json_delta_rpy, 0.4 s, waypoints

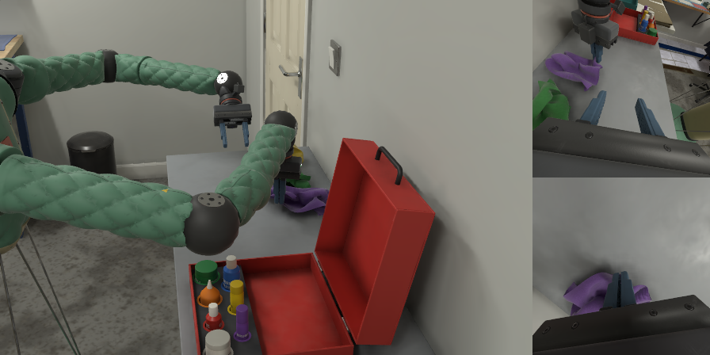R 814 41 48, 0 0 -100, -94 34 0, 2. L 719 233 140, 0 -82 -58, -100 0 0, 52. Base. Camera 532 -1376 831, 15 88 -45, 99 -17 1

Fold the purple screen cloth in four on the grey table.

{"right": {"position": {"x": -9.6, "y": -7.1, "z": 56.0}, "rotation": {"roll": -0.1, "pitch": 0.1, "yaw": 1.3}, "grip": 0.05}, "left": {"position": {"x": 0.1, "y": 0.0, "z": -0.4}}}
